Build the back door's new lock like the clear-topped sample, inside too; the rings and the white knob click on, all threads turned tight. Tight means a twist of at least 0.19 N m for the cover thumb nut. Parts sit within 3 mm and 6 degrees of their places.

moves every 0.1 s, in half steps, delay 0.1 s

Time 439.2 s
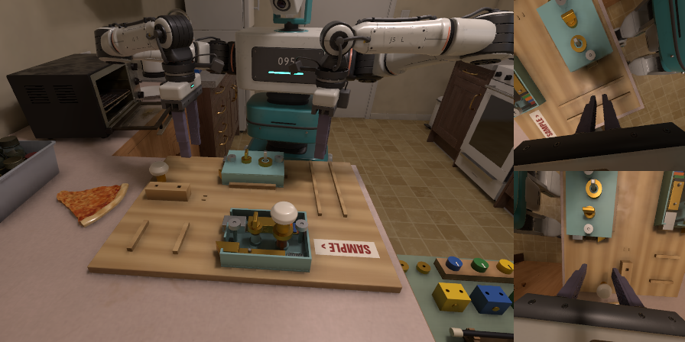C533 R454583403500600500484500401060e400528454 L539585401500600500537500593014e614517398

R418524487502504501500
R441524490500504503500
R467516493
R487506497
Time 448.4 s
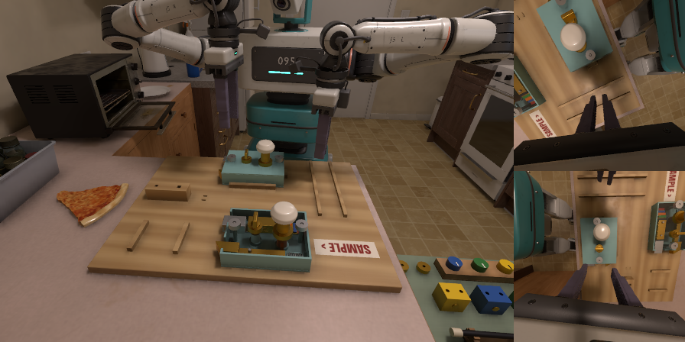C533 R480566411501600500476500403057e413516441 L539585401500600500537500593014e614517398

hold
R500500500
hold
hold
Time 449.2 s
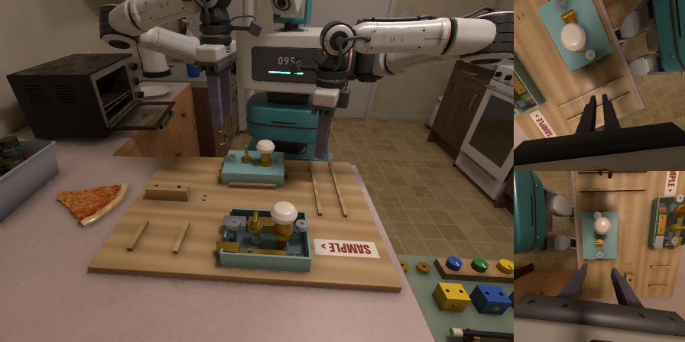C533 R477565411500600500476500403057e412515443 L539585401500600500537500593014e614517398

hold
hold
hold
hold
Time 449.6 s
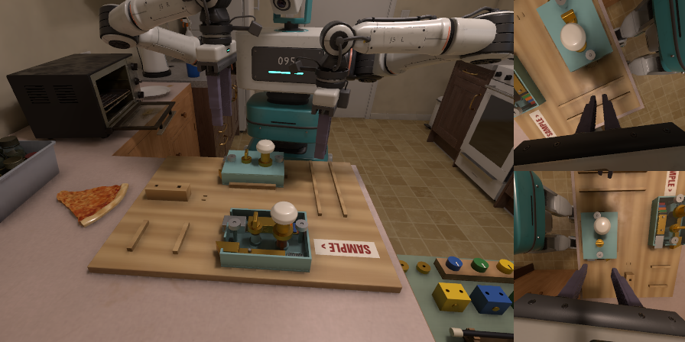C533 R477565411500600500476500403057e412515443 L539585401500600500537500593014e614517398

done
